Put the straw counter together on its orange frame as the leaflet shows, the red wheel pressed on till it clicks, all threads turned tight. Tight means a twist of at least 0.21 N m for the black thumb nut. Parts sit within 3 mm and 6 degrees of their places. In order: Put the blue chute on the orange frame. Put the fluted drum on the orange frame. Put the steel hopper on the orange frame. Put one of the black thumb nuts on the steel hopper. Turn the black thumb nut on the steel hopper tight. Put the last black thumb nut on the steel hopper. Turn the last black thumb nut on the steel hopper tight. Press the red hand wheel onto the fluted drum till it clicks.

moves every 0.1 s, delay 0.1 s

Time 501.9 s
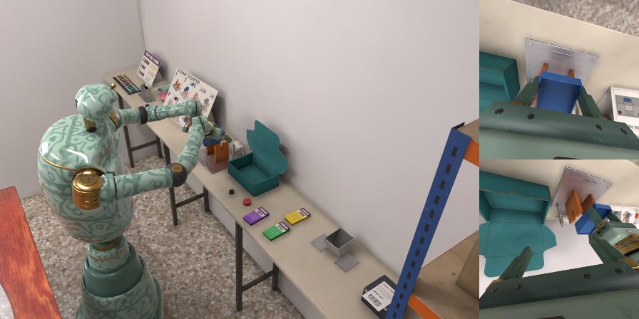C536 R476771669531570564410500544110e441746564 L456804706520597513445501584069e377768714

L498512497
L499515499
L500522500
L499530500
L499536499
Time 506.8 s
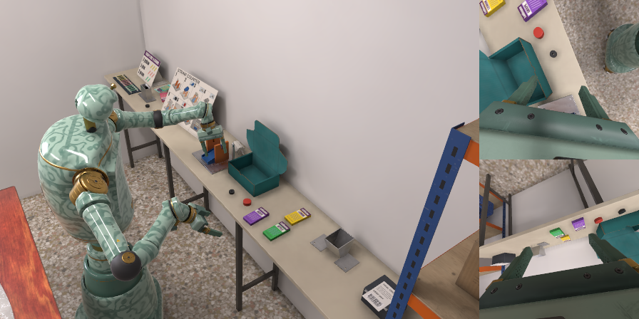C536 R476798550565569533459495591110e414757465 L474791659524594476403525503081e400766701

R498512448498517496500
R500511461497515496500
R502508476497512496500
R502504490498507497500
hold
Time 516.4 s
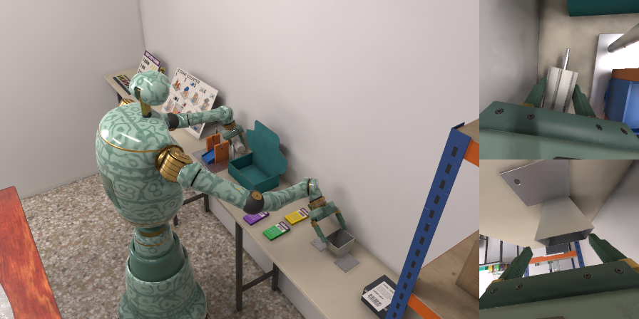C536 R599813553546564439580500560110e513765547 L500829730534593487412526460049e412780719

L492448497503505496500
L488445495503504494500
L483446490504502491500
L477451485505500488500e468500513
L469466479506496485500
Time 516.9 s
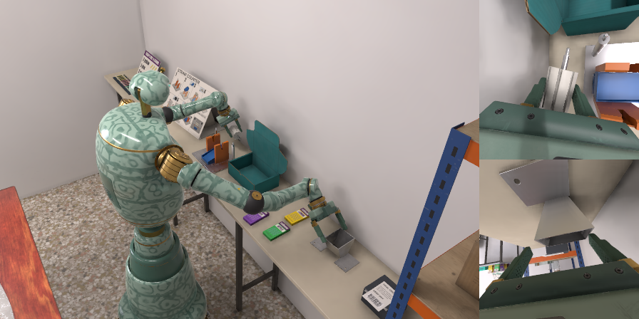C536 R599813553546564439580500560110e513765547 L496804728542590490413537467049e404775727

L463482475507492483500
L459498475507490482500
L461508478507490484500
L471514486505492487500e454522484
L483515493504494491500e470518484
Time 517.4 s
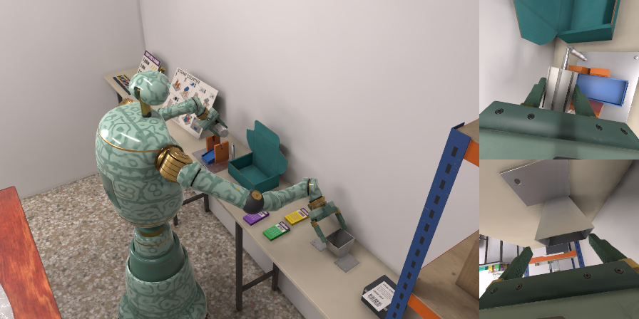C536 R598813553546564439580500560110e513765547 L477797716566574509433564463049e376783727

L493510497502496496500
L497503499
hold
hold
hold
L501503500
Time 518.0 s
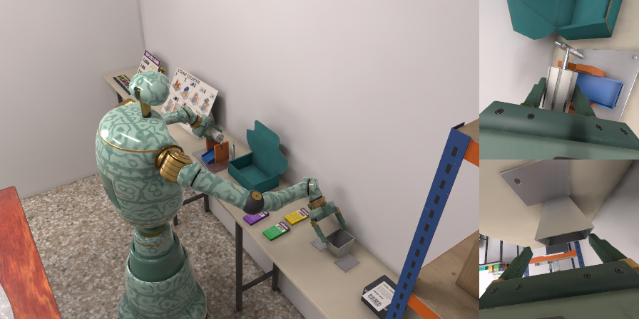C536 R598813553546564439580500560110e513765547 L473801714571568515440570461049e368788723

L502507500
L502510500500499500500
L500511500
L499515500
L499519500
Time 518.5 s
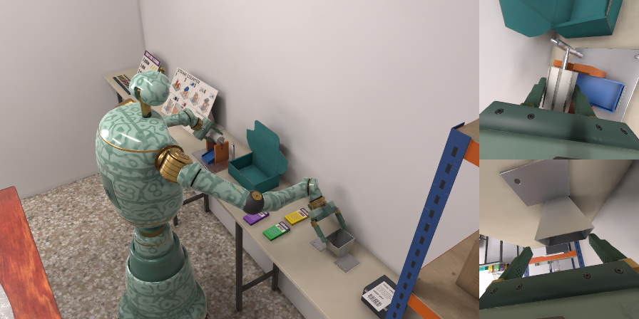C536 R598813553546564439580500560110e513765547 L474806715571569516441570461049e368790721

L499520500
L499519500
L499515500
L499510500
L500504499
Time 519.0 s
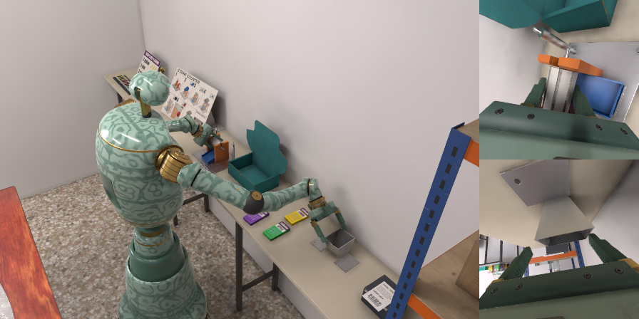C536 R598813553546564439580500560110e513765547 L473815715571569516441570461049e365792718

hold
hold
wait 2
R506502501500499499500 L500501500500500500510
R512506501 L500500500
R514512497501499500500
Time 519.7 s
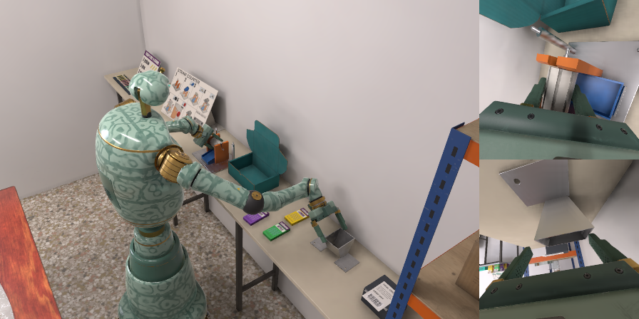C536 R599813553546564439580500560110e514765548 L473816715571568516441571461057e365792718

R513516490 L499498500
R511515487 L496495498
R508511488 L491491497
R504506493 L485486496
L481482496
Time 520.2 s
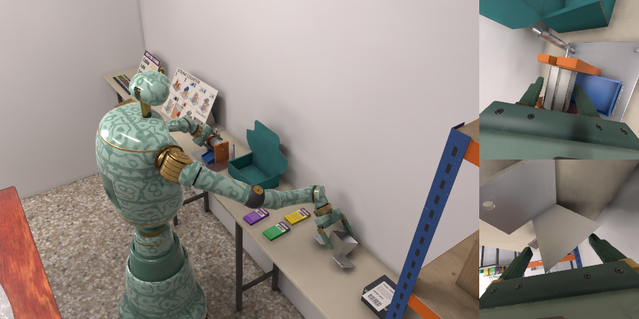C536 R606820549547565440580499561110e515765556 L472814714571568516441571461059e363792718

L480481496
L483484496
L490490498e492495501
L496496499
hold
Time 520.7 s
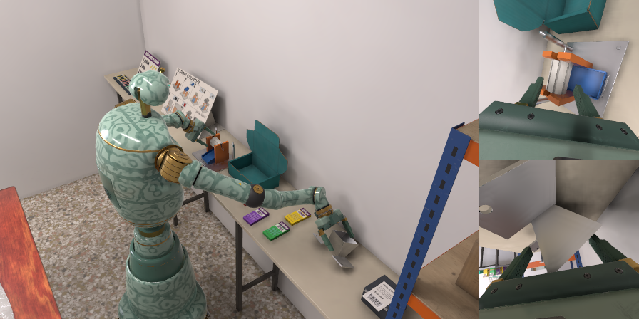C536 R606820549547565440579499561110e515765557 L464806713571568516441571461059e357786721

hold
R496495504 L500500500
R492489510
R489484515
R487482516e500496486
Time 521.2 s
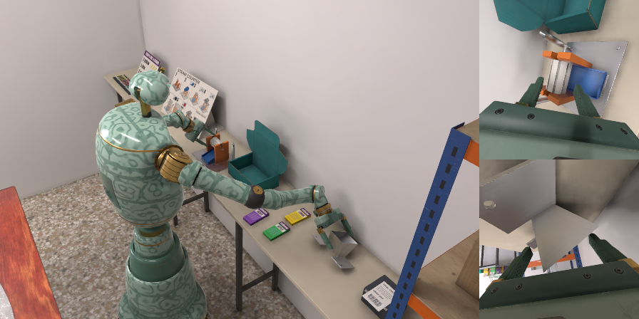C536 R605818551547565440579499561110e515765554 L463806712571568516441571461059e357787721

R489484514
R491487511
R495492507500500500500
hold
hold
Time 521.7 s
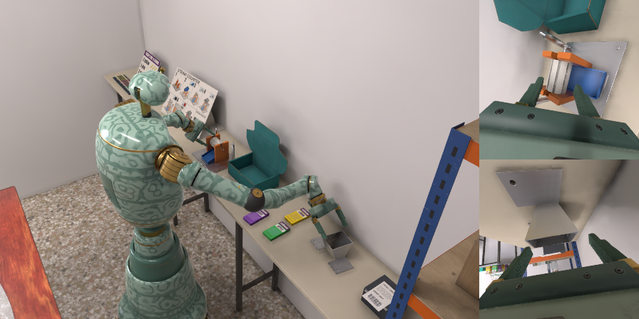C536 R599812557547565440579499561110e514764549 L463806712571568516441571461059e357787721

hold
hold
R496494504501502501500 L498498499500504502500
R492489509502504502500 L495497499499510505500
R487481515504506503500 L491494502499517508500
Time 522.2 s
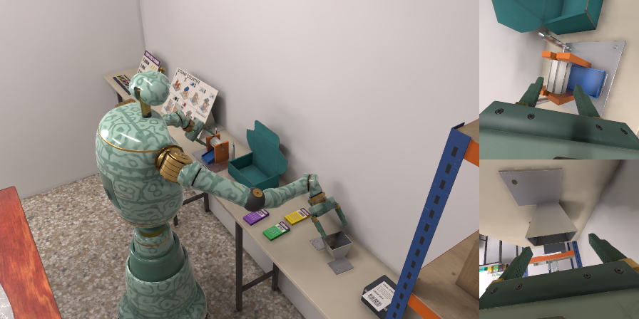C536 R599810558545566440580499560110e514764549 L463805712570570513438569463059e357786722

R484477519505509504500 L487490506500521510500
R483475521506511505500 L481486512501523511500
R484478521506512506500 L476484518502525511500
R489484514505510506500 L472481524504525511500
R493492507504507505500 L467479528506525510500
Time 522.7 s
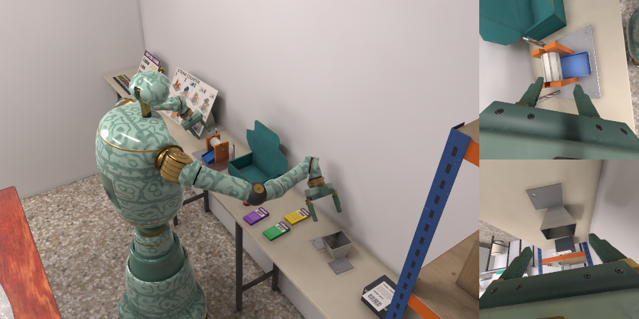C536 R591799568530574440589501546110e516761555 L454800718556582489417556493059e353766733

R497498502502504503500 L462480530508525510500
R499500500501502501500 L457483531510524510500
L453487531514523509500
R499499500 L450491529516521509500
L448497525519520508500
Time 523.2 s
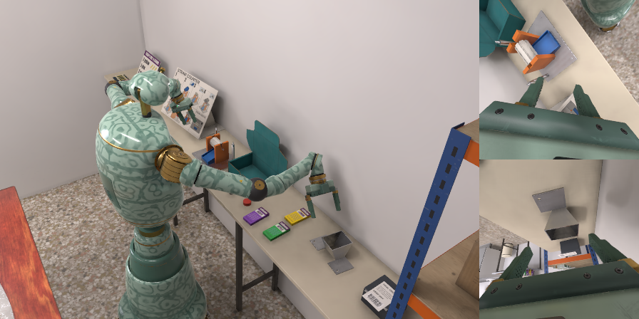C536 R590798569524577441591503541110e517759559 L433792734536592486416538538059e342743735

L447502523520518506500
L447508522522517504500
L451513522522516503500
L461521523521516500500
L473525523519515498500
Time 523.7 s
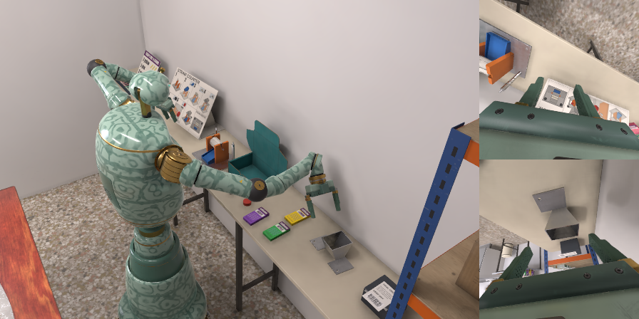C536 R590798569524577441591503541110e517760559 L407795746527595512431511572059e331710723

L488523517514513497500
L499519510509510497500
L502511504504505498500
L501504501
hold
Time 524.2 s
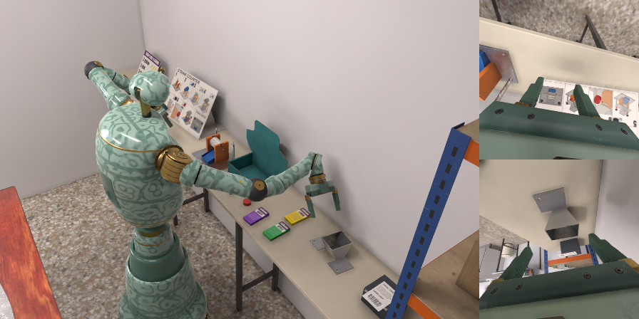C536 R590798569524577441591503541110e517760559 L403804752535591523446500584059e328711721

hold
B500496500
B500486500
B500473500
L501498497501500500500 B500465500
B500465500
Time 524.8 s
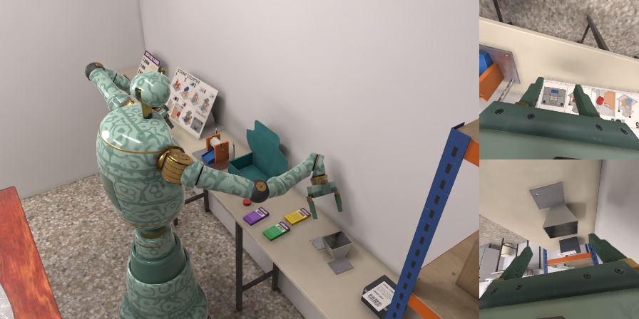C536 R593797565524577440591503541110e520760554 L405805748535591523445500584059e331712717

L500499500 B500473500
B500486500
hold
hold
hold
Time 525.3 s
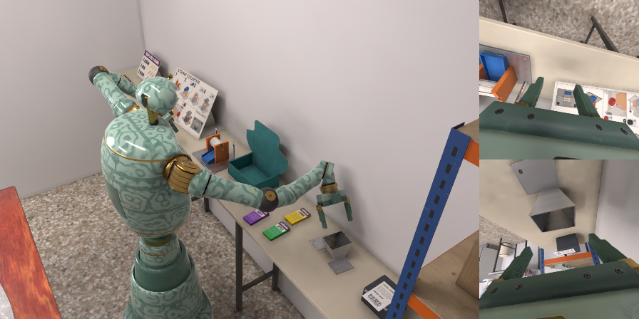C536 R599798555524577441591503541110e526760545 L412804738535591524445500584059e337712707

hold
hold
hold
hold
hold
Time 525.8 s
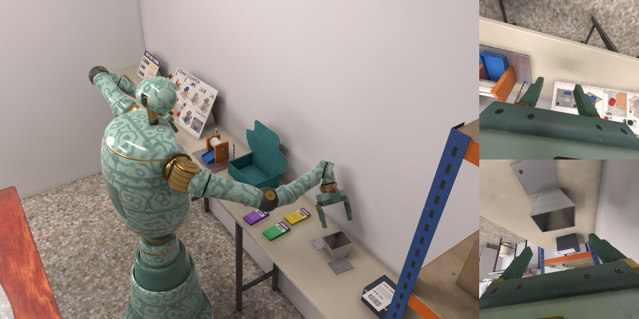C536 R599798555524577441591503541110e526760545 L412805738535591523445500584059e337712707

hold
R499504502499501498500
R499509504498502496500
R499519503
R500527499500500500500
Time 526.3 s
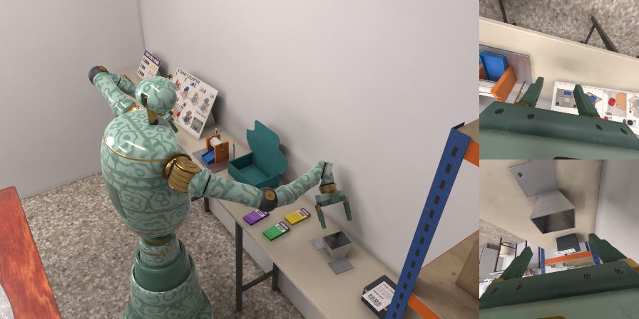C536 R599800556525575439592501540110e526761546 L412804738535591523445500584059e337712707

R501526497501498502500
R501518496502498503500
R500509497
hold
hold
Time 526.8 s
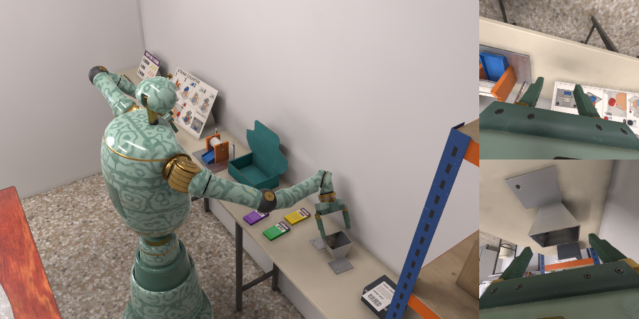C536 R599810555524577441591503541110e525763547 L412804738535591523445500584059e337712707

hold
hold
R499505495501500498500
R499511490502499497500
R502517484
R506521482500500499500
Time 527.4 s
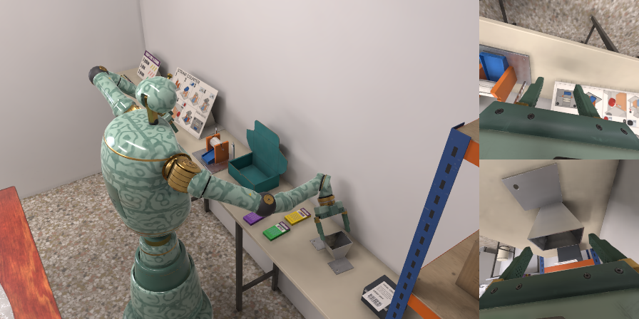C536 R599814552527577442591500542110e524765544 L412805738535591523445500584059e337712707

R507520484
R506514489
R503507494
hold
hold
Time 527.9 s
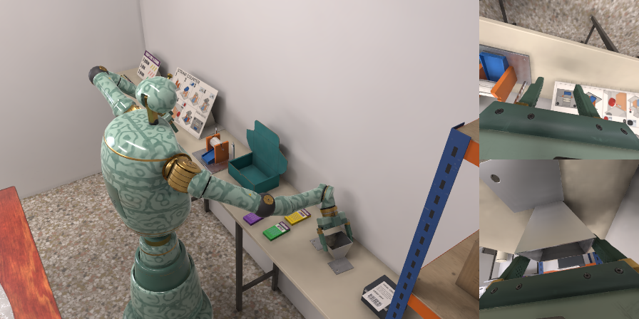C536 R602821546526577442591500541110e524766544 L412804738535591523445500584059e337712707

hold
R500499500500500500478
hold
hold
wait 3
R499490500501500499500
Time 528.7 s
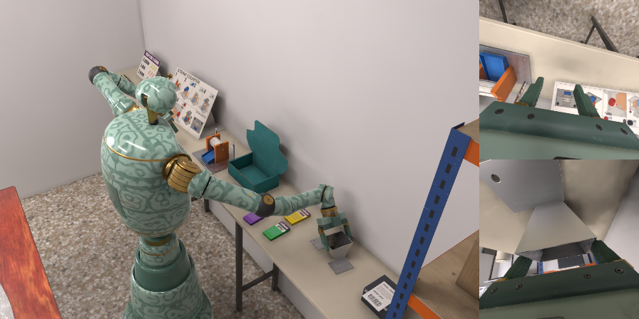C536 R602821546527577442591500541100e524766544 L412804738535591523445500584059e337712707

R499481500502501499500
R496477500508506498500
R492477502514511496500
R485476504517517496500
R478475506517521498500
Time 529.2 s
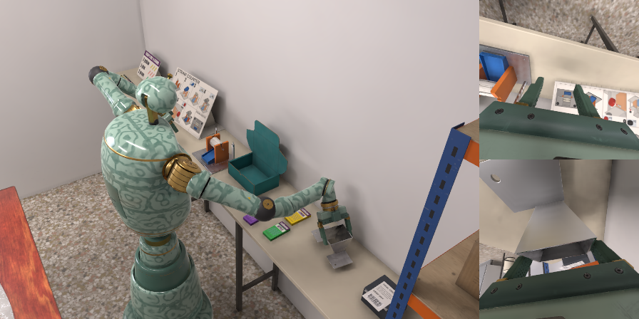C536 R599812547525583451595490531100e524764537 L412804738535591523445500584059e337712707

R471475510516524500500e499493484
R467476514513525502500e500492488
R465478518511526504500e503487492
R464480523510527505500e505478491
R464482528508528506500e507468493
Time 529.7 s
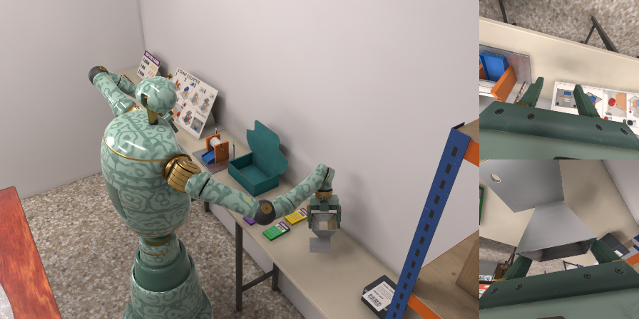C536 R584800553505594466598490486100e523761529 L412804738535591523445500584059e337712707

R463483531506528508500e508465498
R464484534505529508500e507471503
R465485538505528508500e506475506
R465485541504528508500e505476508
R466484542504528508500e505480509
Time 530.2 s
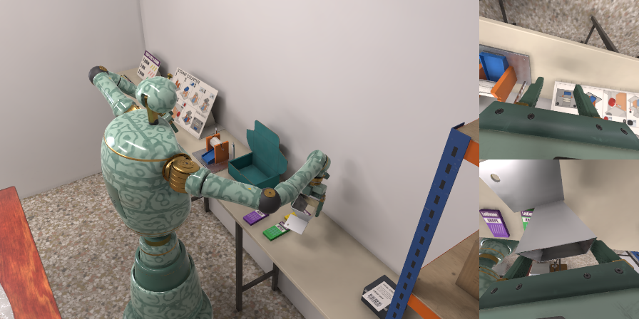C536 R565793570480596479580504440100e526746528 L412804738535591523445500584059e337712707

R467484544503528508500
R469484546502528508500
R470483547502529508500
R470483547502528508500
R471482547502528508500e502499511
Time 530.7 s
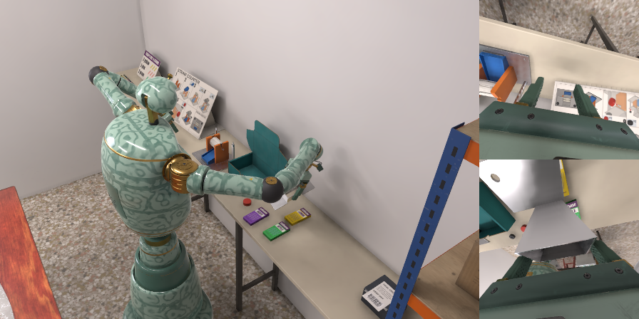C536 R549785593461592498540514409100e528738533 L412804738535591523445500584059e337712707

R472481547501528507500
R473482546501528507500
R473481545501528508500
R474481544501528508500
R475482543500528508500
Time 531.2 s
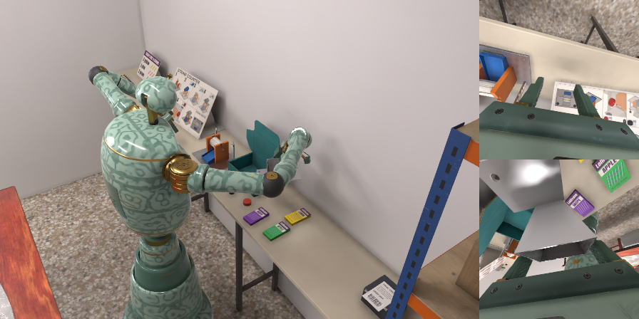C536 R535776616454587520490517402100e529736539 L412805738535591523445500584059e337712707

R476484542500528508500
R477485540500528508500
R478488537500528509500
R480492534500528509500
R482498530500527509500
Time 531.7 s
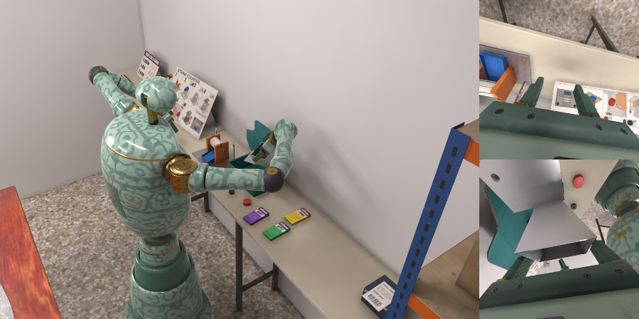C536 R522770636457581541442510419100e530734543 L412805738535591523445500584059e337712707

R484502527500524509500e500495502
R489506520500519507500e500497502
R493506513500514505500
R496504506500508503500
hold
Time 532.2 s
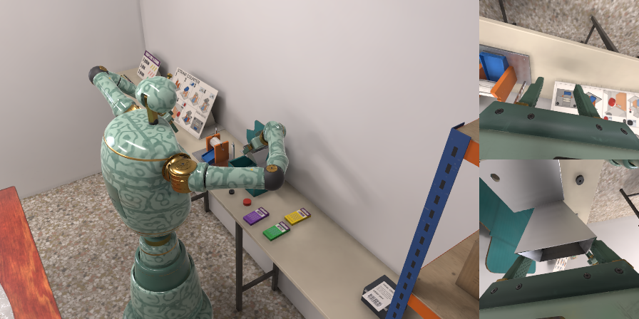C536 R516772647464576554417501444100e530733544 L412804738535591523445500584059e337711707

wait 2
R500499500 B500501500
B500506500
B500513500
B500521500
B501528500
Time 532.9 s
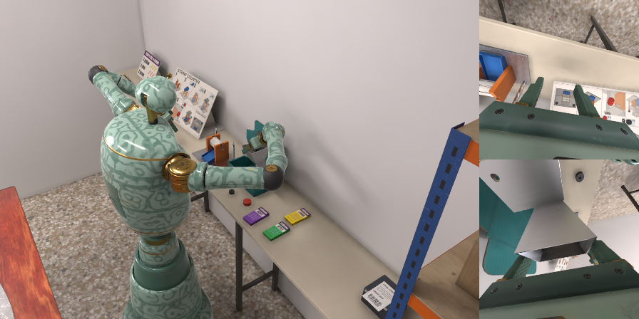C536 R515773649465576554417501445100e528734546 L411804740535591524445499584059e336711710

B501534500
B500539500
B500544500
B501549500
B501552500
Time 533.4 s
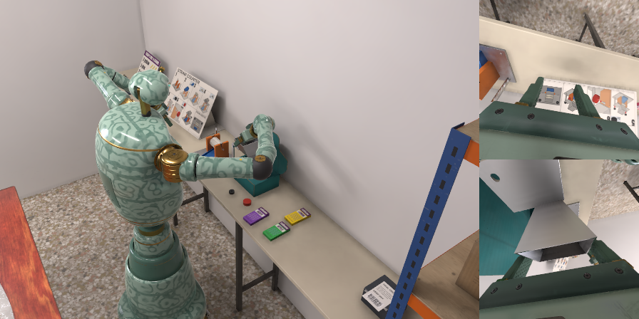C536 R505773664465576554417501445100e519734562 L401804755535591523445500584059e326711725

B501555500
B501556500
B501556500
B500555500
B500553500
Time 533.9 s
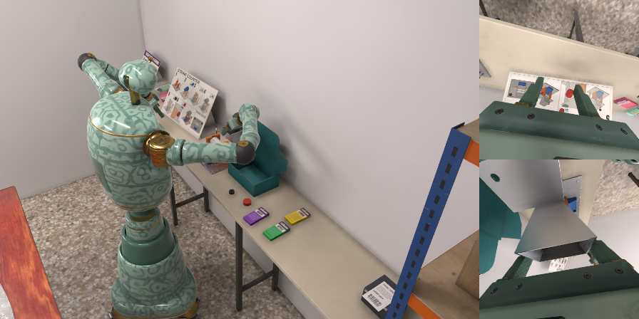C536 R490773688465576554417501445100e504733586 L385805780535591523445500584059e311711749

B501550500
B501547501
B501543500
B500538500
B500531500
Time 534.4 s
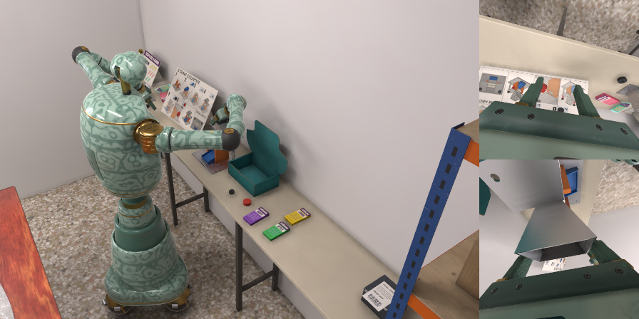C536 R476773710465576554417501444100e490733607 L372805801535591523445500584059e297711770

B500525500
B501518500
B500510500
hold
hold
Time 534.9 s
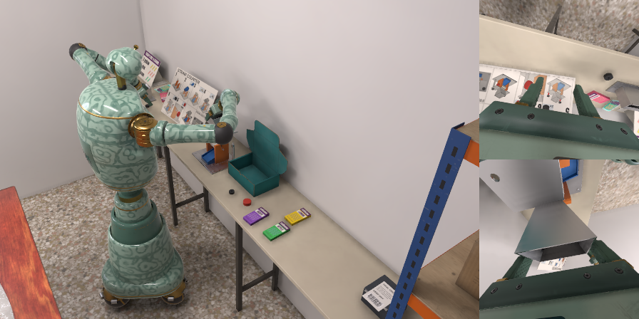C536 R470773720465576554417501444100e484733617 L365805811535591523445500584059e290711780

hold
hold
hold
hold
hold
